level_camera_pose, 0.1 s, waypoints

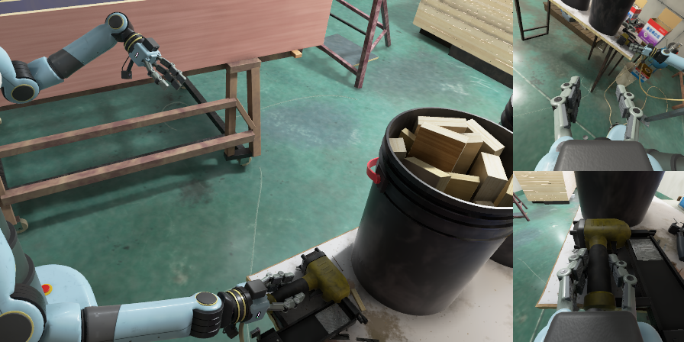R 163 834 556, 82 30 49, 52 -5 -85, 36. L -172 674 1101, 72 43 -54, -44 -32 -84, 60. Camera 1645, 7 66 75, 100 -10 0
R541708389582530549552495415036 L457669525572543446456468416060

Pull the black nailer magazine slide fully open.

R541709389581531549553497415000
